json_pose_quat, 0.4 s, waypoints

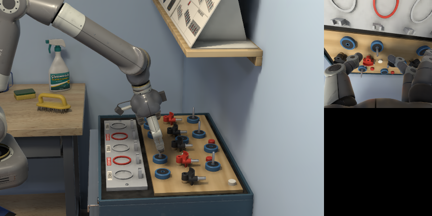R 563 -174 98, 28 -3 -96, 28 96 5, 71, tips 0 -56 176, 30 124 158, 0 38 178, -30 124 158. Base. Camera -168 -1582 799, 44 83 -35, 89 -46 2
{"arm": {"position": [0.563, -0.174, 0.098], "rotation": [0.142, 0.143, 0.979, 0.006], "gripper": 0.071, "thumb": [0.000, -0.056, 0.176], "index": [0.030, 0.124, 0.158], "middle": [0.000, 0.038, 0.178], "ring": [-0.030, 0.124, 0.158]}, "base": [0.000, 0.000, 0.000]}

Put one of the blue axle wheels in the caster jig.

{"arm": {"position": [0.572, -0.177, 0.096], "rotation": [0.174, 0.171, 0.970, 0.009], "gripper": 0.042, "thumb": [0.000, -0.039, 0.176], "index": [0.030, 0.125, 0.157], "middle": [0.000, 0.026, 0.178], "ring": [-0.030, 0.125, 0.157]}}
